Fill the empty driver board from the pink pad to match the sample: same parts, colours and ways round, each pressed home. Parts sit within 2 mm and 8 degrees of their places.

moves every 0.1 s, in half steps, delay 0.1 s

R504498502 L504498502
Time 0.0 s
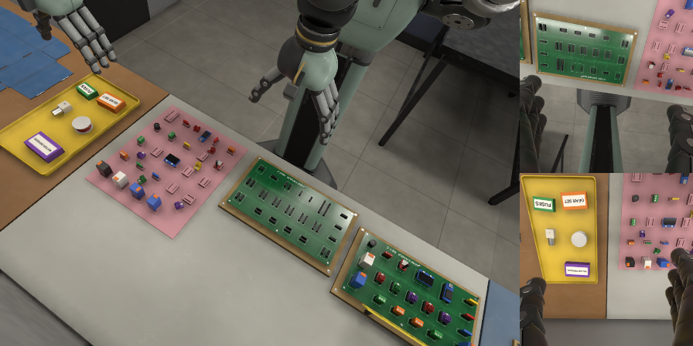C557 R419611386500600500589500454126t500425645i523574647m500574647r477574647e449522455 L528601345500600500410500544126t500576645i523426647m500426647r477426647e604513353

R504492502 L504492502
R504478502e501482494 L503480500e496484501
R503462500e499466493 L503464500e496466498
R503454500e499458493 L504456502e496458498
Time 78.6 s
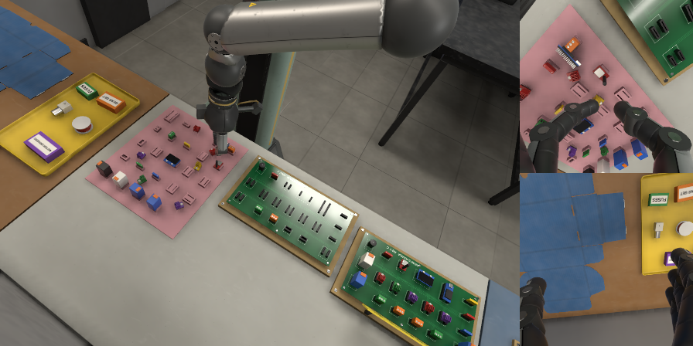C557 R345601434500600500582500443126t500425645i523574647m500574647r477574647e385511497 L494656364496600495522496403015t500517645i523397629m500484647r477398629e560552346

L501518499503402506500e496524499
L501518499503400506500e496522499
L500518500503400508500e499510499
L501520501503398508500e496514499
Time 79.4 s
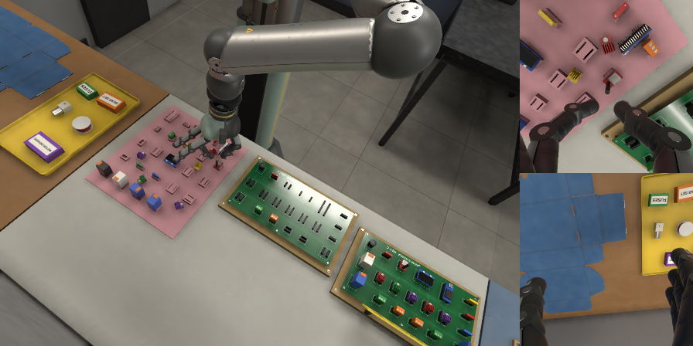C557 R345601434500600500582500443126t500425645i523574647m500574647r477574647e385511497 L494665364495600493597507525015t500517645i523397629m500484647r477398629e560561345

L501510501505420507500e503514500
L501506501503440506500
L501504501502468504500
L501502501
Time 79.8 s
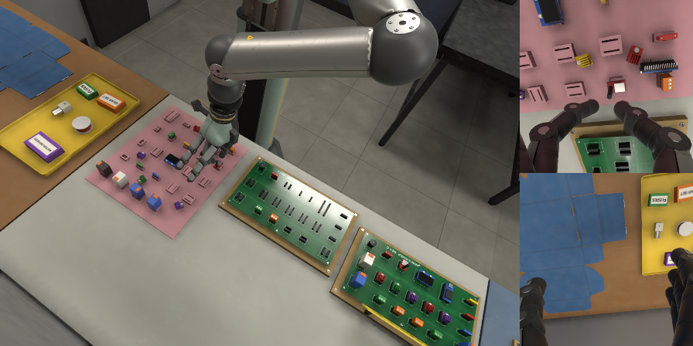C557 R345601434500600500582500443126t500425645i523574647m500574647r477574647e385512497 L494667364494600493571509569015t500517645i523397629m500484647r477398629e561564345

L503500503500498500500
L504500501
L501500501
hold
L501500501
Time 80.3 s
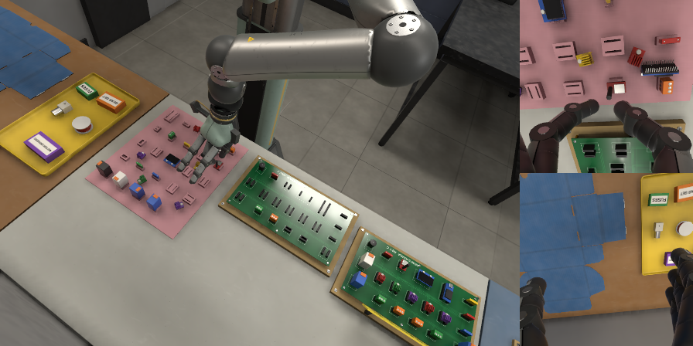C557 R345601434500600500582500443126t500425645i523574647m500574647r477574647e385511497 L494667364494600493568509573015t500517645i523397629m500484647r477398629e561565345

L501510501500502500500
L500522503500504500500
L500526503
L500524503
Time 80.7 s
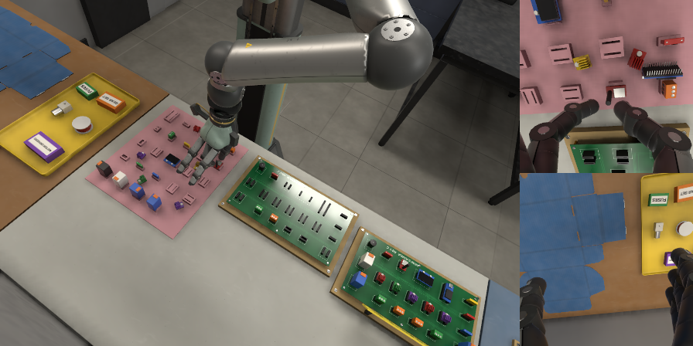C557 R345601434500600500582500443126t500425645i523574647m500574647r477574647e385511497 L494670364494600493569509572015t500517645i523397629m500484647r477398629e560567345

L501520501
L501514501
L503508503
hold
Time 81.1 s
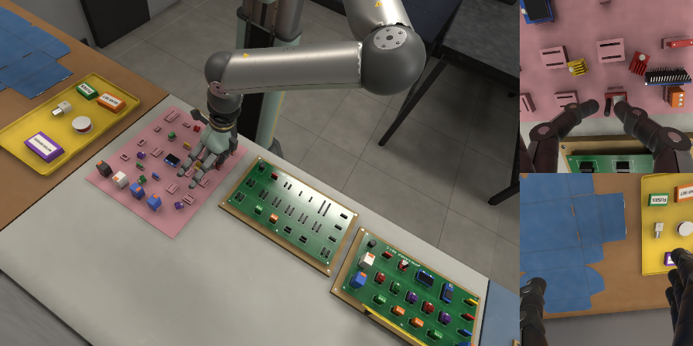C557 R345601434500600500582500443126t500425645i523574647m500574647r477574647e385511497 L494675364494600493569509572015t500517645i523397629m500484647r477398629e559570346

hold
Lt500498501m500504500
Lt500496501m500506500
hold
Lt500495500m500506500
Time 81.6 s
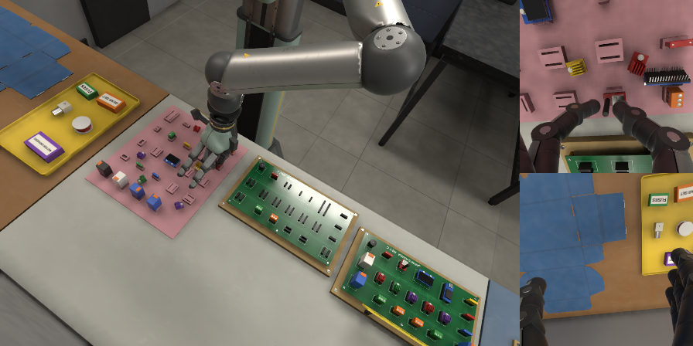C557 R345601434500600500582500443126t500425645i523574647m500574647r477574647e385511497 L494675364494600493569509572011t500515645i523397629m500487647r477398629e560570346

Lt500494500m500501500
hold
Lt500497500m500500499
Lt500493496i500501501m500515493r500502502
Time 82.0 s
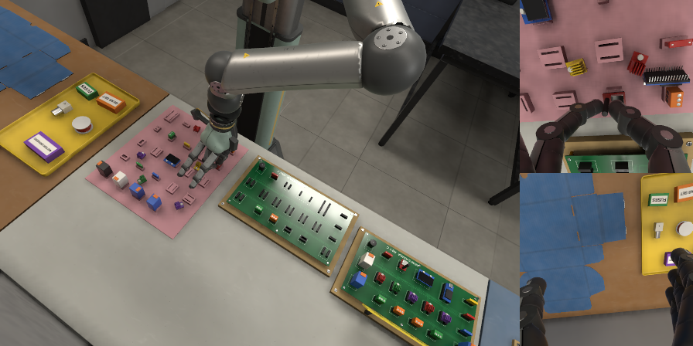C557 R345601434500600500582500443126t500425645i523574647m500574647r477574647e385511497 L494675364494600493569509572004t500511645i523397629m500489647r477398629e560570346

Lt500486492i500504504m500527486r500505504
Lt500480488i500507506m500534479r500506505
L501496501i500508506m500532481r500506505
L501490501i500507505r500506505
L501482501t500486493i500506505m500524487r500507505
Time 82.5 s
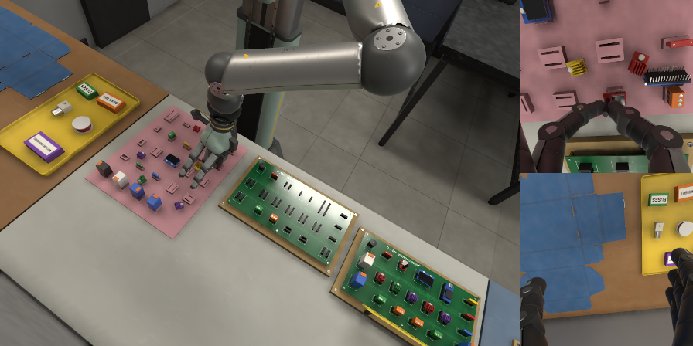C557 R345601434500600500582500443126t500425645i523574647m500574647r477574647e385511497 L494675364494600493569509572000t500510644i523402633m500492646r477402633e560570346

L504472501t500492497i500507504m500515494r500507505
L514464497i500507504r500507504
L529460492i500507504m500515493r500507504
L550464486t500491496i500507504r500507504e557472506
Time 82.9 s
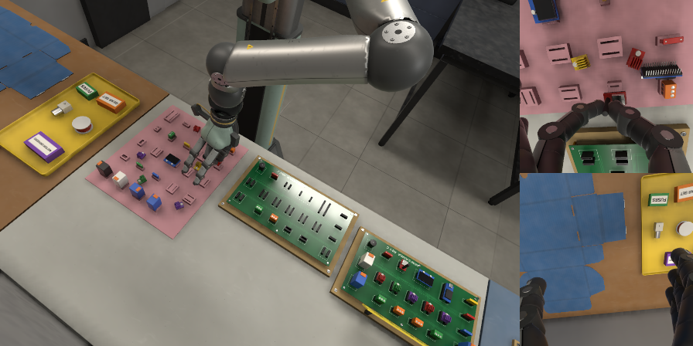C557 R345601434500600500582500443126t500425645i523574647m500574647r477574647e385511497 L495670364494600493569509572001t500510644i523412640m500492647r477410639e562567346

L571472478i500507504r500507504
L589482473i500506503r500507504
L602490471
L606496470500498500500
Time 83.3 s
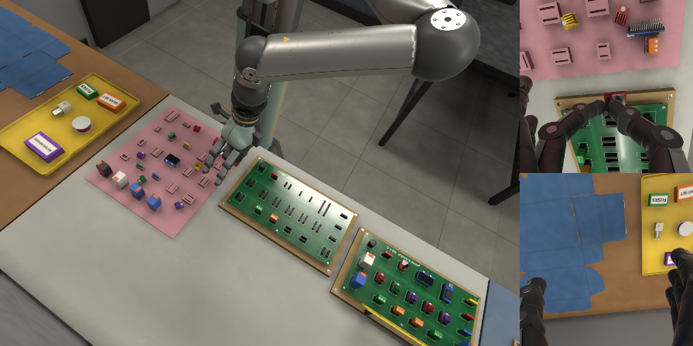C557 R345601434500600500582500443126t500425645i523574647m500574647r477574647e385512497 L509664359494600493569509572001t500510645i523419644m500492647r477418644e580563349

L603498470
L592500473
L582502475
L564508483
